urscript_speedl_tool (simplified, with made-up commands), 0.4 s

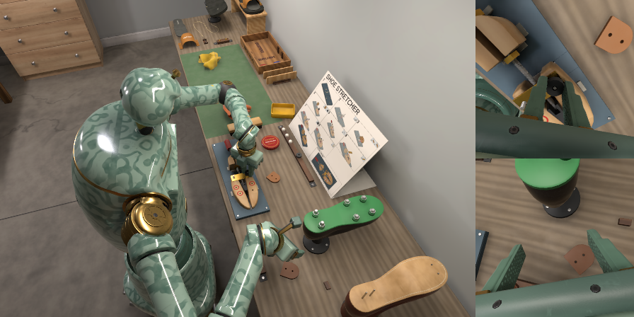R 116 895 441, 45 82 36, 63 0 -78, 84. L -4 948 760, 1 100 0, 83 -1 -56, 21. Base. Camera 1015, -3 75 66, 100 4 0

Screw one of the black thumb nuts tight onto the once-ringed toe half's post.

right: speedl(in_tool([0.000, 0.000, 0.000, 0.00, 0.00, 0.00]), a=5)
right: rq_move(60)
left: speedl(in_tool([0.000, -0.001, 0.001, 0.00, 0.00, 2.21]), a=5)
left: rq_move(254)
set_base([0.000, 0.000, 0.000])
